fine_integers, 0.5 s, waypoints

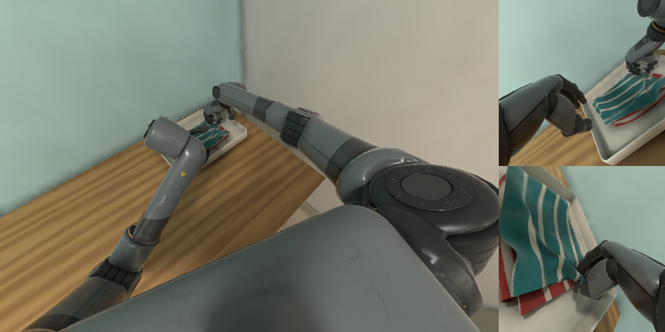R 759 -100 825, 23 -1 -97, 44 89 10, 16, tips 17 29 123, 25 63 125, 6 60 125, -14 60 121. L 552 72 975, 23 7 -97, -94 -25 -24, 32, tips 17 -23 123, 26 -71 125, 6 -71 124, -15 -71 121. Base. Head -22 58. Camera 114 -26 1407, 49 -20 -85, -38 -93 0
75949,-9957,82546,6814,28305,674,1566,1716,2929,12325,2493,6277,12492,560,6015,12461,-1378,6049,12098,55182,7242,97540,-23329,17836,-2132,3219,1717,-2257,12334,2573,-7118,12451,560,-7134,12439,-1475,-7117,12067,0,0,0,-3851,10115

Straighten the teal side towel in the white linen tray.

75960,-10009,82440,6814,28310,647,0,1720,3512,12327,2350,5143,12437,560,5065,12472,-1337,5102,12106,55207,7226,97527,-23330,17837,-2128,3208,1702,-2218,12340,2544,-7104,12446,560,-7105,12425,-1492,-7119,12064,2,-1,-3,-3833,10113
